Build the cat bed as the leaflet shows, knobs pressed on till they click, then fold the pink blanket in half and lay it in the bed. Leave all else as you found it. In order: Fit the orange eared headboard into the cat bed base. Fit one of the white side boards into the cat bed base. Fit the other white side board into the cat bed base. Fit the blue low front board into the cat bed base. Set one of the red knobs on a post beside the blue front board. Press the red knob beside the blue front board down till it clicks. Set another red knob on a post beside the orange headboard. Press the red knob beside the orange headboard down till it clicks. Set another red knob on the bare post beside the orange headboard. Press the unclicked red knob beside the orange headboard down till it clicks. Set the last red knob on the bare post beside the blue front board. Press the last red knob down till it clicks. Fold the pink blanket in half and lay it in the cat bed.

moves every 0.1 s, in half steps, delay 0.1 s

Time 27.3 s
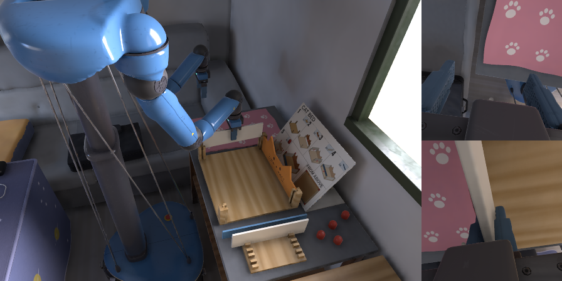C543 R530745521502600501526500403012e484685454 L490726595500600500527500404094e442693536

R502570500
R502576500
R500556500
R500530500
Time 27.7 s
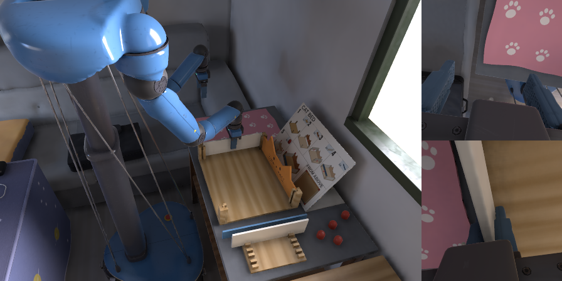C543 R530760521500600499526499403012e486683457 L490726595500600500527500404094e442693536

R500512500
hold
hold
hold
R500502498500500500518
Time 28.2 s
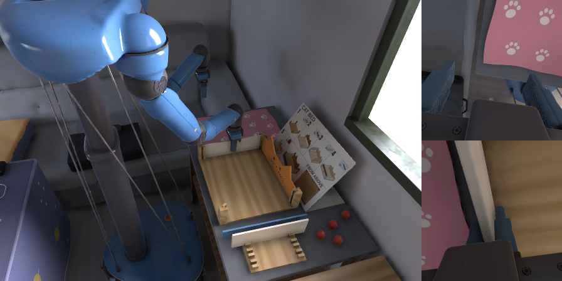C543 R531763521500600500526500403012e487682458 L490726595500600500527500404094e442693536

hold
hold
hold
hold
hold
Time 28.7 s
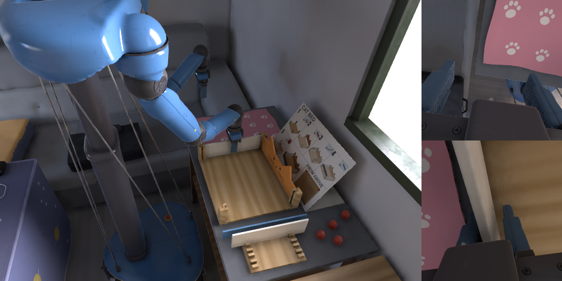C543 R531763521500600500526500403030e487682457 L490726595500600500527500404094e442693536

hold
hold
hold
R500474500
R500446500
